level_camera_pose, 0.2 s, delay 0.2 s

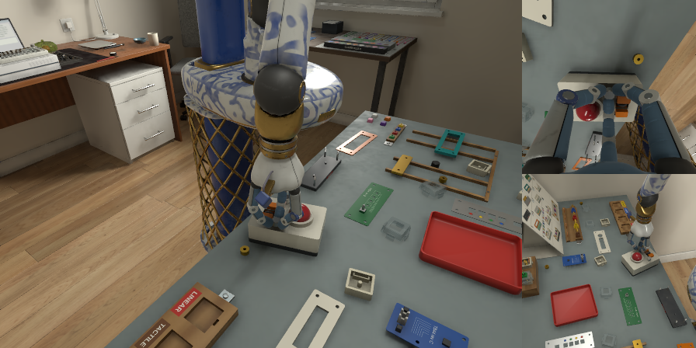R 22 412 462, -1 100 1, -69 -1 72, 13, tips 0 -13 146, 13 7 146, -13 7 146. Base. Camera 480, -1 56 83, 100 2 0
R506603365499600501431499572013t500500500i500500500m500500500 B500500500

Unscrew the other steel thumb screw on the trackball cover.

R506603365499600500402499482000t500510495i484492491m516493491
